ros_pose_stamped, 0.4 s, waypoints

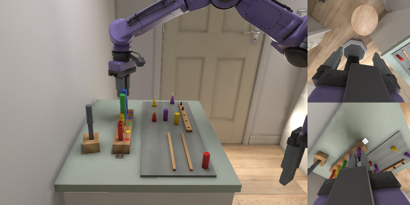R 461 -648 110, 0 0 -100, -92 -40 0, 16. L 475 -7 165, 0 0 -100, 0 -100 0, 94. Camera 834 57 421, -54 -74 -40, -82 58 3
right_pose: {position: {x: 0.4614, y: -0.6483, z: 0.1097}, orientation: {x: 0.835, y: -0.550, z: -0.001, w: 0.001}}
right_gripper: {position: 0.0164}
left_pose: {position: {x: 0.4748, y: -0.0070, z: 0.1650}, orientation: {x: -1.000, y: 0.000, z: 0.000, w: 0.000}}
left_gripper: {position: 0.0940}

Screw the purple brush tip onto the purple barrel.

right_pose: {position: {x: 0.4406, y: -0.6487, z: 0.1367}, orientation: {x: 0.849, y: -0.528, z: -0.001, w: 0.001}}
left_pose: {position: {x: 0.4747, y: -0.0067, z: 0.1651}, orientation: {x: -1.000, y: 0.000, z: 0.000, w: 0.000}}
